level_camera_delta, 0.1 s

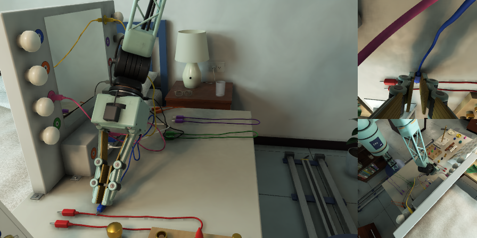R -188 449 572, -18 77 -61, 96 0 -27, 12. Camera 479, -1 41 91, 100 2 0

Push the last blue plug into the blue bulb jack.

R500493501500500500488
